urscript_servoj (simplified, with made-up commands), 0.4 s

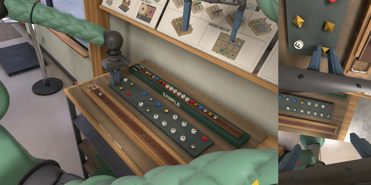R joints 4 133 29 106 142 -101 32, 509 -389 460, 0 0 -100, 0 -100 0, 110. L joints 122 29 -118 109 -67 72 -48, 707 42 51, 0 0 -100, -89 46 0, 16. Torso joints 490. Camera -80 -501 683, 71 37 -59, 47 -88 1
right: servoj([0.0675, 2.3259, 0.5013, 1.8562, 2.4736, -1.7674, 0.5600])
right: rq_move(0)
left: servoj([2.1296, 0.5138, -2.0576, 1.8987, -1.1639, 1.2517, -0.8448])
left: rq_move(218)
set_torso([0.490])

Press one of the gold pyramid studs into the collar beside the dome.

right: servoj([0.0679, 2.3253, 0.5009, 1.8574, 2.4732, -1.7667, 0.5604])
left: servoj([2.1799, 0.5244, -2.0454, 1.9505, -1.1288, 1.2641, -0.7962])
left: rq_move(255)
